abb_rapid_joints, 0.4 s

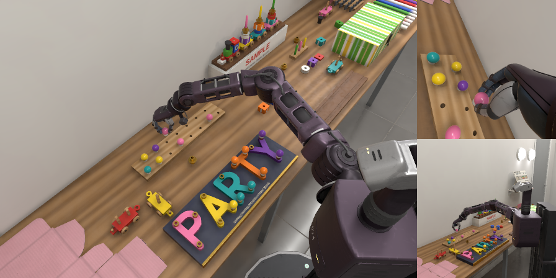R joints 104 67 -122 72 96 -37 8, 563 -455 107, 0 0 -100, 100 -6 0, 18, tips 13 21 105, 20 51 106, 6 52 106, -8 34 52, -18 33 47. Torso joints 644. Base. Camera 370 271 994, 3 -61 -79, -100 -4 -1
MoveAbsJ [103.7,67.2,-121.7,71.7,96.2,-36.8,7.9], vmax, fine, tool0;
g_MoveTo 18.0;
Set_thumb [12.7,20.9,104.7];
Set_index [20.4,51.0,106.0];
Set_middle [5.8,52.1,105.5];
Set_ring [-8.3,33.8,52.2];
Set_little [-17.6,33.0,47.0];
Set_torso [643.6];
Set_base [0.0,0.0,0.0];

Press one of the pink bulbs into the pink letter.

MoveAbsJ [111.2,69.1,-122.6,94.8,74.3,-45.0,37.5], vmax, fine, tool0;
g_MoveTo 3.5;
Set_thumb [13.8,37.5,100.0];
Set_index [18.5,41.2,102.8];
Set_middle [5.2,43.2,101.7];
Set_ring [-8.3,33.7,49.8];
Set_little [-17.6,32.9,45.4];
Set_base [-0.1,-0.1,0.0];
